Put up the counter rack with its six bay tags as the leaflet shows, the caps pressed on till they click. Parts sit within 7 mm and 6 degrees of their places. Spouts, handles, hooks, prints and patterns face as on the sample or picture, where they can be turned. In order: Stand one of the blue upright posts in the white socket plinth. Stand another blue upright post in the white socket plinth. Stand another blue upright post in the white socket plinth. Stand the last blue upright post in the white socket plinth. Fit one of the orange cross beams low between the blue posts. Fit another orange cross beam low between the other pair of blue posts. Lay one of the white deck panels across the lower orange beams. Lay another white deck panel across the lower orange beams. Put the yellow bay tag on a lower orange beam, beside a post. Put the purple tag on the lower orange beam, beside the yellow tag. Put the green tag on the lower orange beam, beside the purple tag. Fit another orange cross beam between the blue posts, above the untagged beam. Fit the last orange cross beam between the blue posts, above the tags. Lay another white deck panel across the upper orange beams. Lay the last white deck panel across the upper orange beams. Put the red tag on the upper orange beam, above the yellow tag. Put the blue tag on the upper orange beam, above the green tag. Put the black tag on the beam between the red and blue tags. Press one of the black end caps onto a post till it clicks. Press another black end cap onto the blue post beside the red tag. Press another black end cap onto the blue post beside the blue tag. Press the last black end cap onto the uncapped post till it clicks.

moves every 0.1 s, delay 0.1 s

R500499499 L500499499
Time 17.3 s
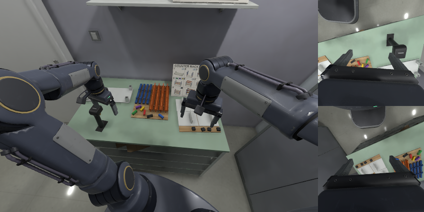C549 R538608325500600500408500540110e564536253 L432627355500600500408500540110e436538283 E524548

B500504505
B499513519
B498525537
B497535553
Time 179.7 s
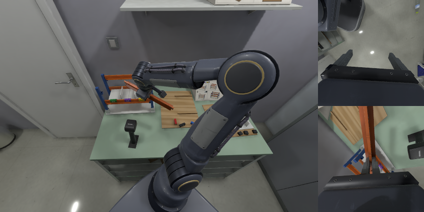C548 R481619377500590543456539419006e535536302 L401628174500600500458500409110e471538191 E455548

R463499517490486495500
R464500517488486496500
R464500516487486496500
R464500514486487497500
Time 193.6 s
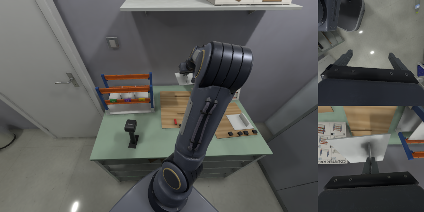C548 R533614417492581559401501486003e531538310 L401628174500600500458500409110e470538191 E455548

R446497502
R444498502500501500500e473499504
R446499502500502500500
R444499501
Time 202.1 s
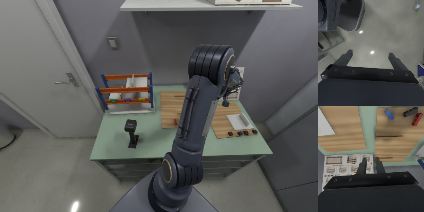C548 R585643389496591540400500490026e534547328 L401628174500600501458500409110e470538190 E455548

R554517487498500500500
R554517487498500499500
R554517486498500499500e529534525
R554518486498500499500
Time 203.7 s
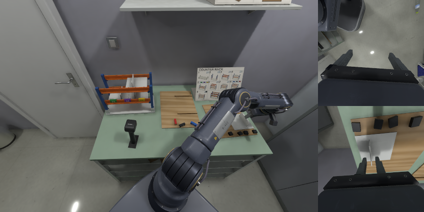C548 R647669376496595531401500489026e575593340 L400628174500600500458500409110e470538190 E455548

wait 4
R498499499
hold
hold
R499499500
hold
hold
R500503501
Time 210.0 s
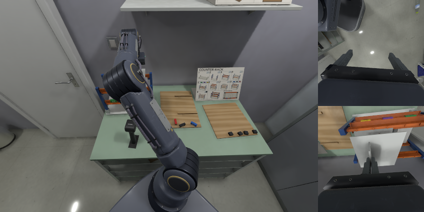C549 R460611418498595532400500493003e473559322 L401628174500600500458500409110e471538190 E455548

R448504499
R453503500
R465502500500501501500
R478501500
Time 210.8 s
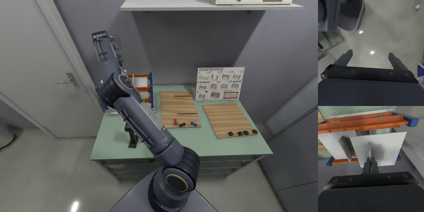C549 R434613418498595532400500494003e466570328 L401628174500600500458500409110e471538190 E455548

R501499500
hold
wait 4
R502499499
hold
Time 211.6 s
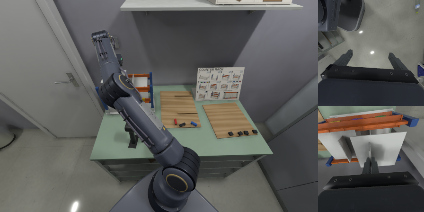C549 R434613418498595532400500494003e466570328 L401628174500600500458500409110e471538190 E455548

hold
hold
R501502500
R500506499
R498511498
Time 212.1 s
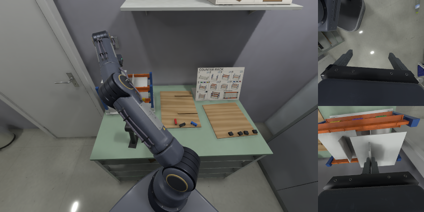C549 R434614418498595532400500494003e466570328 L401628174500600500458500409110e471538190 E455548

R497515498
R498516499
R500515499
R501513499
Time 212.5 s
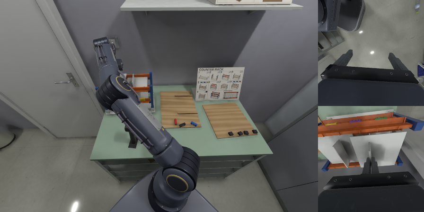C549 R433621418498595532400500494003e464571326 L401628174500600500458500409110e471538190 E455548

R501513499
R501512499
R501511499
R501507499
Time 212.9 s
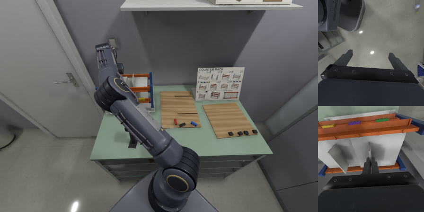C549 R433627418498595532400500494003e462572325 L401628174500600500458500409110e471538190 E455548

R500505500
hold
hold
hold
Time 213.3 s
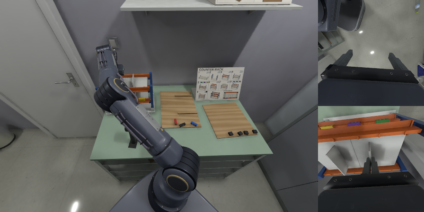C548 R433628418498595532400500494003e462572326 L401628174500600500458500409110e471538191 E455548

R501501500
hold
hold
R501501500500500500523
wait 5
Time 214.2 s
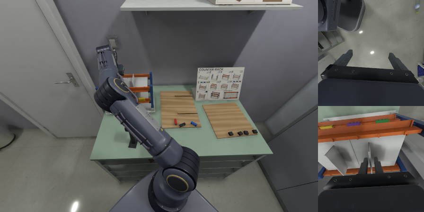C549 R433628418498595532400500494026e462573326 L401628174500600500458500409110e471538190 E455548

hold
hold
R501496499
R501491498
R501482496e500497497
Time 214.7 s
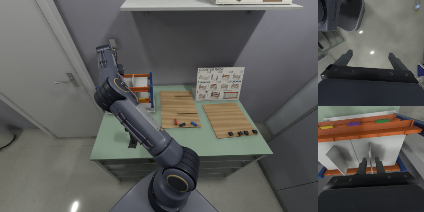C549 R433627417498595532400500494026e463572326 L401628174500600500458500409110e471538190 E455548

R501472494
R504466487
R509464477498500500500
R515468470497500500507
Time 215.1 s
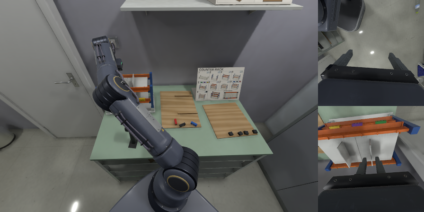C549 R435614412498595531400500494026e464566321 L401628174500600500458500409110e471538190 E455548

R520477469496500499500
R526490472496500499500
R532503477496500500500e509480477
R538514480496500500500
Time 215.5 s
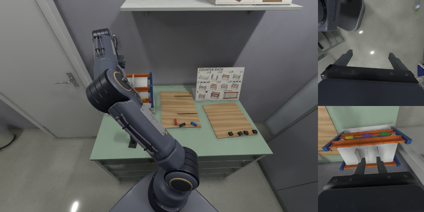C548 R445609400498597526400500494033e469556311 L401628174500600500458500409110e471538191 E455548

R542524484496500500500
R545530486496500499500
R545532487496500499500
R546533486496500499500e512492499
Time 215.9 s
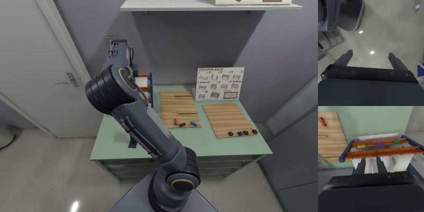C548 R463621394499598520400500494033e474550306 L401628174500600500458500409110e471538191 E455548

R545532486496500500500e512493502
R544531486496500500500
R545531487496500500500
R546532487496500499500
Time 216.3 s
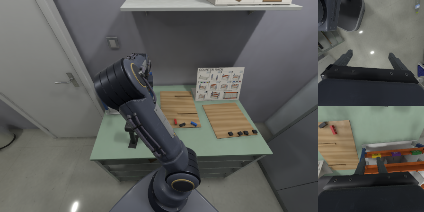C548 R482635389498599514400499493033e481547308 L401628174500600500458500409110e471538191 E455548

R545532487496500499500
R545532486496500499500
R545532487496500500500e515502519
R545532487496500500500e515504522
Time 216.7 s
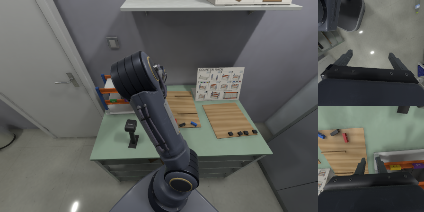C548 R501649383499600509400500493033e487546315 L401628174500600501458500409110e471538191 E455548

R545531487496500500500e517505524
R544531486496500500500
R545532486496500499500
R539531488497500499500
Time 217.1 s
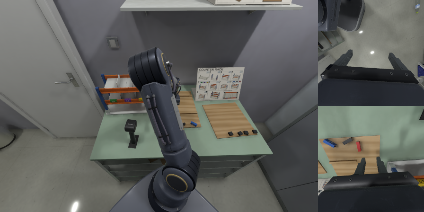C548 R519662378499600503400500493033e495549326 L401628174500600501458500409110e471538190 E455548

R530529491498500500500
R518523495499500500500
R508516497
R502509499
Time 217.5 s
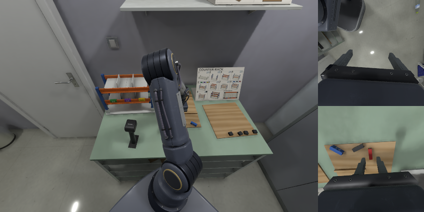C549 R528673375500600501400500493033e500553335 L401628174500600500458500409110e471538190 E455548

R500503499
hold
hold
hold
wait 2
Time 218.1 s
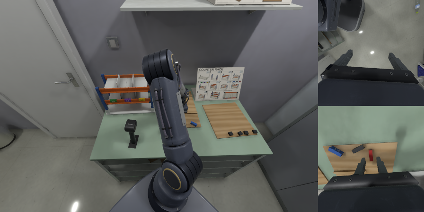C548 R528674375500600501400500493033e500554335 L401628174500600500458500409110e471538190 E455548

hold
R499500500
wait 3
R501503500
R501508499
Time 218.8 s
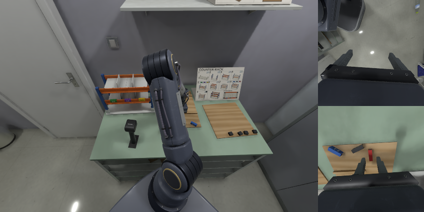C548 R528675376500600501400500493033e500554336 L401628174500600500458500409110e471538191 E455548

R501514499
R501517499
R501518499
R500516499500500500467e498512512
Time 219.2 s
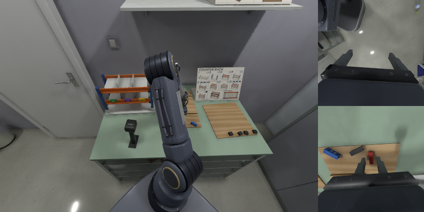C549 R528682375500600500400500493033e501558340 L401628174500600500458500409110e471538190 E455548

R500512500e498509509
R500508500
hold
hold
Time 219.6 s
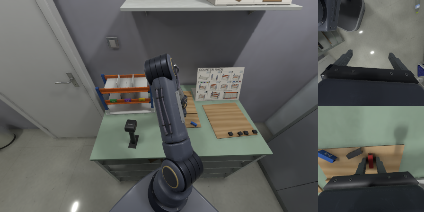C549 R528685375500600500400500493014e501561343 L401628174500600500458500409110e471538190 E455548

hold
hold
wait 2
R500494499
R500487499
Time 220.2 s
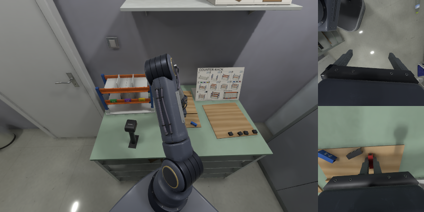C549 R528684375500600501400500493012e501560342 L401628174500600500458500409110e471538190 E455548

R499477500500502500500
R496470501499504500500
R489468502500507500500
R483469503500511500500
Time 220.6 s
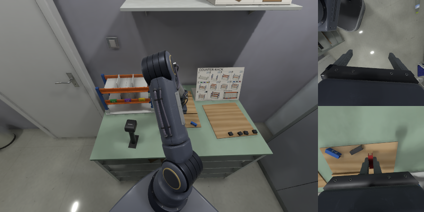C548 R525672376500600500400500501012e498554335 L401628174500600500458500409110e471538190 E455548

R478471504500515500500e477493479
R475473506500518500500
R473473506500519500500
R473473506500519500500
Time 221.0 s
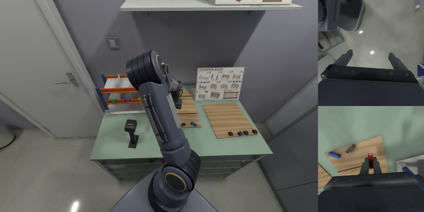C548 R516661378500600500403500523012e488551326 L401628174500600500458500409110e471538190 E455548

R474473506500519500500
R473474505500519500500
R473474505500519500500
R474474506500519500500
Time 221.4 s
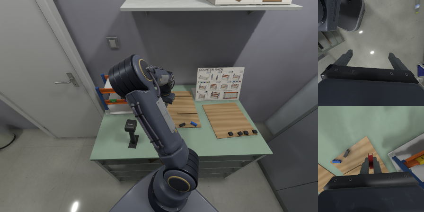C548 R504650381501600500413500549012e480551318 L401628174500600500458500409110e471538191 E455548

R474473506500519501500
R473473506500519501500e482506487
R473473506500519500500
R474474506500518500500
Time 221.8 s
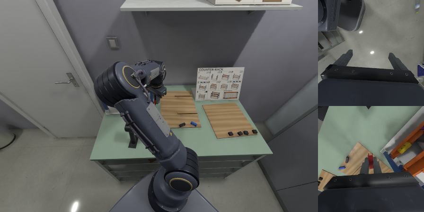C548 R493639383501600500430500571012e472554313 L401628174500600500458500409110e471538191 E455548

R474473506500519500500
R474474506500519500500
R473474506500519500500
R475475507500519500500
